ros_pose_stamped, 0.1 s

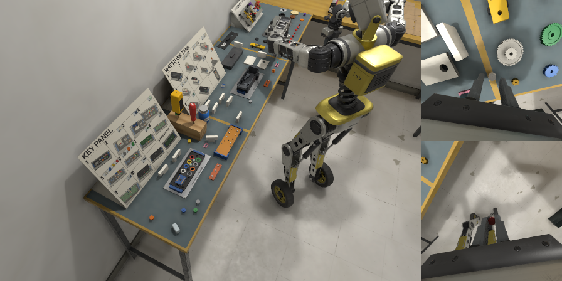R 360 -200 973, 0 0 -100, -1 -100 0, 15. L 529 11 879, 0 0 -100, 11 -99 0, 33. Base. Camera -645 1127 1960, 54 -30 -78, -47 -88 2
right_pose: {position: {x: 0.3598, y: -0.2005, z: 0.9727}, orientation: {x: 1.000, y: -0.007, z: 0.000, w: 0.001}}
right_gripper: {position: 0.0153}
left_pose: {position: {x: 0.5294, y: 0.0113, z: 0.8791}, orientation: {x: -0.999, y: -0.055, z: 0.002, w: 0.001}}
left_gripper: {position: 0.0333}
base: {forward: 0.0000, left: 0.0000, turn_left: 0.000}

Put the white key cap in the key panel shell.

right_pose: {position: {x: 0.3598, y: -0.2002, z: 0.9727}, orientation: {x: 1.000, y: -0.007, z: 0.000, w: 0.002}}
right_gripper: {position: 0.0094}
left_pose: {position: {x: 0.5296, y: 0.0108, z: 0.8710}, orientation: {x: -0.999, y: -0.054, z: 0.002, w: 0.000}}
base: {forward: 0.0001, left: 0.0000, turn_left: 0.000}
